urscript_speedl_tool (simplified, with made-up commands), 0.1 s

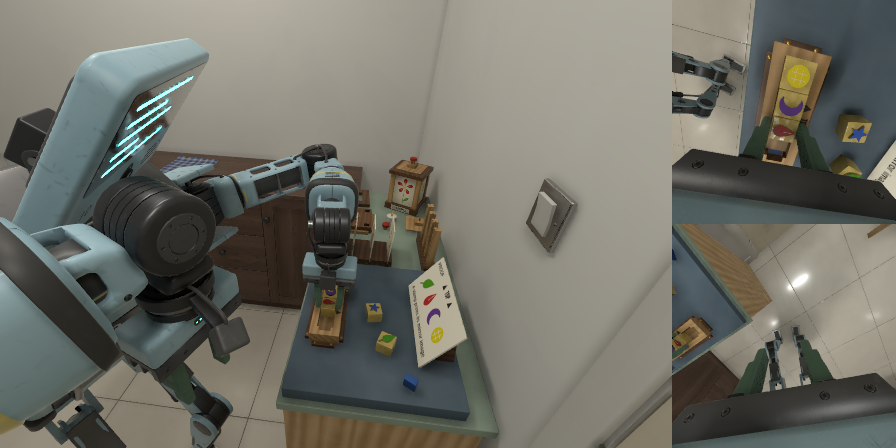R -144 357 226, 0 100 0, -44 0 -90, 46. L 5 540 520, 0 100 -1, 99 0 -10, 36. Base. Camera 617, 2 53 85, 100 -4 0

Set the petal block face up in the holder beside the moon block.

right: speedl(in_tool([0.000, 0.000, 0.000, 0.00, 0.00, 0.00]), a=5)
right: rq_move(149)
left: speedl(in_tool([0.000, 0.000, 0.000, 0.00, 0.00, 0.00]), a=5)
left: rq_move(148)
set_base([0.000, 0.000, 0.00])
